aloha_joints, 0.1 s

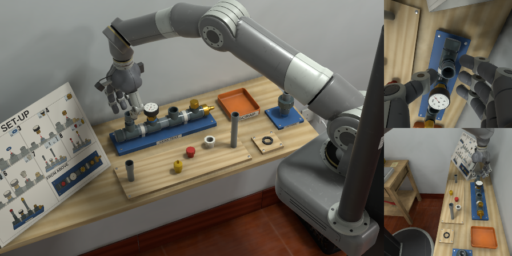R joints -17 64 -4 58 -14 68 -3, 755 186 133, 0 0 -100, 100 -6 0, 35, tips 0 -30 176, 30 27 178, 0 29 178, -30 27 178. Torso joints 874. Base. Camera -484 941 1395, 56 -46 -68, -64 -77 -1
[-0.298, 1.113, -0.077, 1.015, -0.244, 1.193, -0.049, 0.23, 0.000, -0.030, 0.176, 0.030, 0.027, 0.178, 0.000, 0.029, 0.178, -0.030, 0.027, 0.178, 0.874, 0.000, 0.000, 0.000]

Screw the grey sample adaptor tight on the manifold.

[-0.253, 1.113, 0.016, 1.012, -0.343, 1.194, -0.463, 0.23, 0.000, -0.030, 0.176, 0.030, 0.028, 0.178, 0.000, 0.029, 0.178, -0.030, 0.028, 0.178, 0.874, 0.000, 0.000, 0.000]
